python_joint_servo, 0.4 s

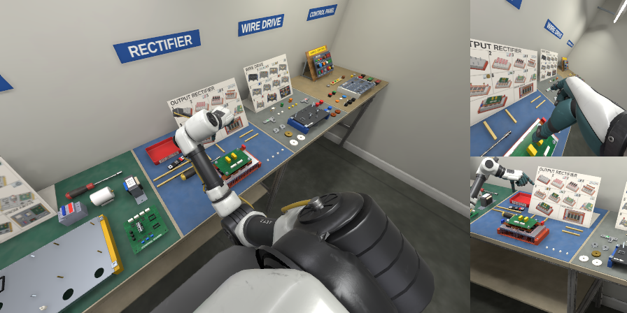R joints 25 0 104 -46 -86 52, 522 -356 265, 32 -26 -91, 38 -84 37, 72, tips 15 -12 123, 15 106 124, 6 44 74, -10 40 66, -21 39 60. Torso joints 447. Base. Head -39 48. Camera 53 -53 698, 52 -42 -75, -63 -77 0
arm.servo_j([0.437, -0.008, 1.809, -0.807, -1.501, 0.902])
arm.gripper.move(0.072)
arm.move_thumb(0.015, -0.012, 0.123)
arm.move_index(0.015, 0.106, 0.124)
arm.move_middle(0.006, 0.044, 0.074)
arm.move_ring(-0.010, 0.040, 0.066)
arm.move_little(-0.021, 0.039, 0.060)
torso.move(0.447)
base.move(0.000, 0.000, 0.000)
head.move(-0.685, 0.838)

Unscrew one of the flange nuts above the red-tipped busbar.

arm.servo_j([0.438, -0.055, 1.687, -0.744, -1.643, 0.912])
arm.move_middle(0.006, 0.043, 0.075)
